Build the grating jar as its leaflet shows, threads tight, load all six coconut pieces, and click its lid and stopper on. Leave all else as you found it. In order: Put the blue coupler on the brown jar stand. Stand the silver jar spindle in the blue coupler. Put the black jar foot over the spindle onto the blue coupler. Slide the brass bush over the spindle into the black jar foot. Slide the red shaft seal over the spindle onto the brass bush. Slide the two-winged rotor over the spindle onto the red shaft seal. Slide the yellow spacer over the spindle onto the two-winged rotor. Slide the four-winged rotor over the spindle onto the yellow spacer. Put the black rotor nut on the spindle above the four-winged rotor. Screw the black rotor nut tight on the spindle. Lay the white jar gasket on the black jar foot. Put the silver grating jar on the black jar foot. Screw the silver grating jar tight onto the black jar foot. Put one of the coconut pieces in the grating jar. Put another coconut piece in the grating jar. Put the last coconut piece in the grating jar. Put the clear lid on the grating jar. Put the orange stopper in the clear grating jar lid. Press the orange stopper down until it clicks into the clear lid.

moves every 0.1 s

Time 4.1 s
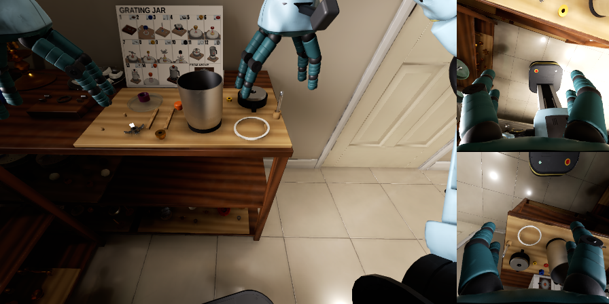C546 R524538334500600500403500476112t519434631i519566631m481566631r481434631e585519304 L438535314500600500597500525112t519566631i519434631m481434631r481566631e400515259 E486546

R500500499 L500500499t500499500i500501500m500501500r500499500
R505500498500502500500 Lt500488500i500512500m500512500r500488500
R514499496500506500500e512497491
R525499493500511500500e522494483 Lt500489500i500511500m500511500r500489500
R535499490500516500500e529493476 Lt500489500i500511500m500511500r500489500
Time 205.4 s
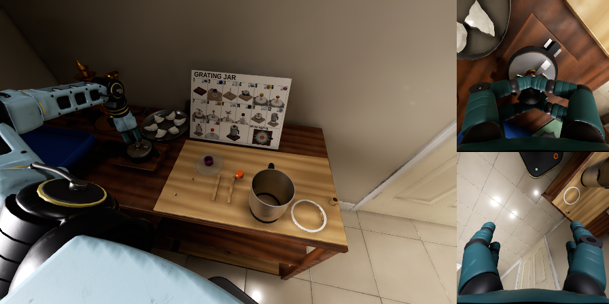C549 R607535258500600500453500588112t519434631i519566631m481566631r481434631e611517191 L411628379500600500547500412000t519503608i519493610m481496608r481506610e398549307 E533549

hold
hold
hold
Lt500498498i500507494m500505496r500492493
Lt500504500i500500497m500498499r500500497
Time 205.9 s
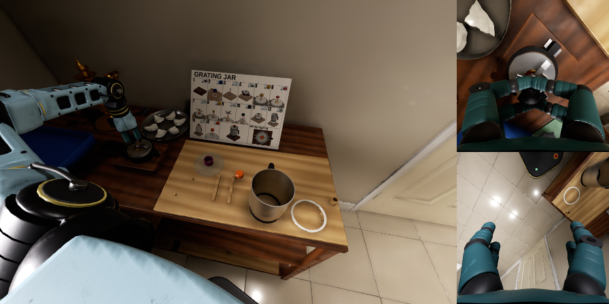C549 R607535258500600500453500588112t519434631i519566631m481566631r481434631e611517191 L411628379500600500547500412000t519504608i519493610m481496608r481506610e398549307 E533549

Lt500508501i500495499m500493501r500505499
Lm500493501r500506499
L500499499t500505501i500495500m500493502
Lm500493502
L500499499m500494502
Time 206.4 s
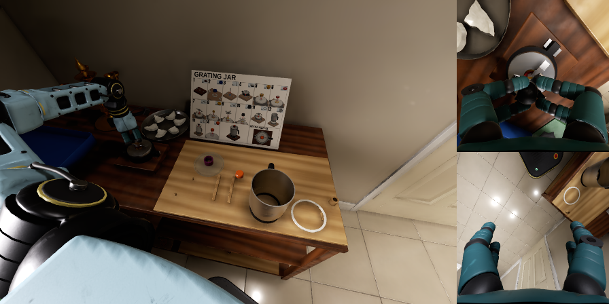C549 R607535258500600500452500588112t519434631i519566631m481566631r481434631e611517191 L411628379500600500547500412008t519512609i519487609m481489608r481512609e398549308 E533549

Li500499499m500494502
hold
hold
Lt500510500i500490499m500487501r500510500
Lt500509500i500490500m500490500r500509500
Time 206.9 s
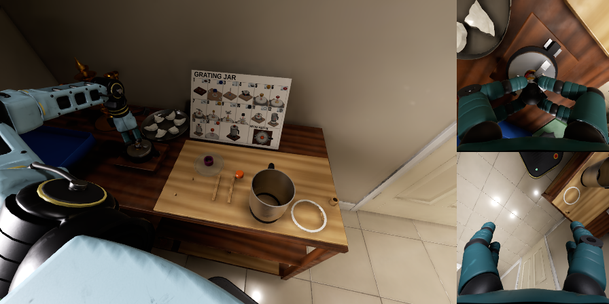C549 R607535258500600500452500588112t519434631i519566631m481566631r481434631e611517191 L411628379500600500547500412017t519516609i519483609m481480610r481516609e398549307 E533549

Li500493501m500495500
hold
Lm500502499
Li500501500m500502500
hold
hold
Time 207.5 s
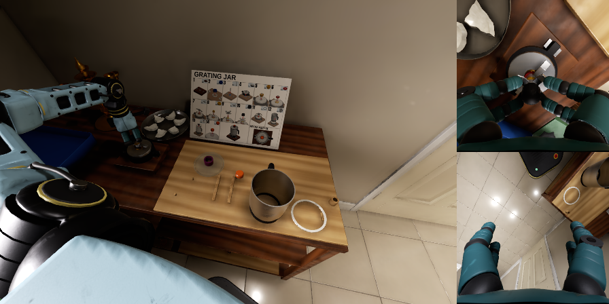C549 R607535258500600500453500588112t519434631i519566631m481566631r481434631e611517191 L411628379500600500547500412026t519521609i519479609m481479609r481521609e398549307 E533549

L501485499
L506471498501498500500
L525462494501490500500
L547462489502481500500
L566471484502473500500
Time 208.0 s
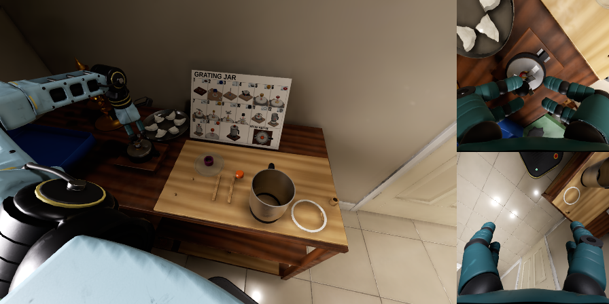C549 R607535258500600500453500588112t519434631i519566631m481566631r481434631e611517191 L417618378500600501555501416026t519521609i519479609m481479609r481521609e397546305 E533549

L577480481502468499500
L582488478502466499500
L583491476503465498500
L583493474503464498500
L582493473503464497500
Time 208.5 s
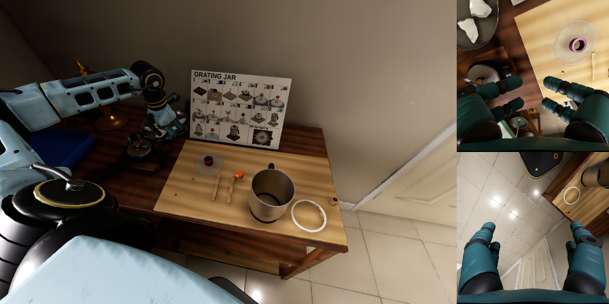C549 R607535258500600500453500588112t519434631i519566631m481566631r481434631e611517191 L449612370499600505586503450026t519521609i519479609m481479609r481521609e400550309 E533549

L582493471503464496500
L581493469503464496500e531532531
L581493467503464496500e539534533
L580493466503464496500
L579493464503464496500
